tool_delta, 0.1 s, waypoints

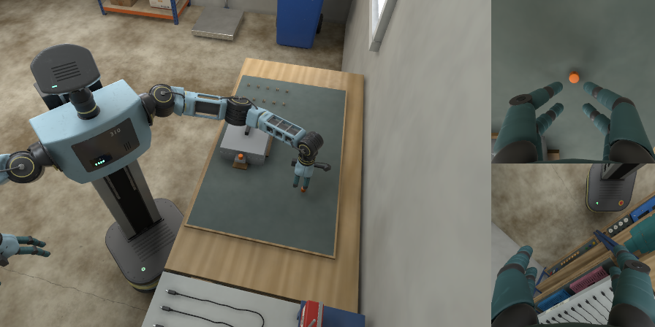R -621 903 337, 0 100 0, 78 0 63, 112, tips 19 -66 131, 19 66 131, -19 66 131, -19 -66 131. L 221 1064 725, -1 100 1, -23 0 -97, 29, tips 19 22 131, 19 -23 131, -19 -23 131, -19 23 131. Base. Camera 1135, 1 80 61, 100 -1 0

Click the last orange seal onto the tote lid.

R500500499 L500500500500501500501t500499501i500500500m500500500r500500500 B500500500
